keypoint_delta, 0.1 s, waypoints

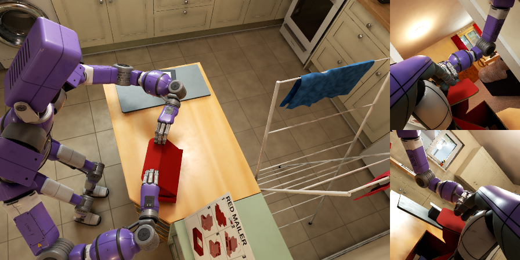R -67 1008 337, 1 76 65, -2 -65 76, 89, tips 15 -5 124, 21 99 125, 4 98 125, -13 99 122. L -37 1003 549, -13 76 -63, 20 65 74, 88, tips 15 5 124, 21 -99 125, 5 -99 125, -13 -99 122. Base. Camera 1986, 10 86 51, 99 -11 0

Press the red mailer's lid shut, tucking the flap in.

R495441538516508442571552454t501501500i500499500m500499500r500500500 L555453446522508557532556533t500500500i500501500m499500500r500500500 B500500500
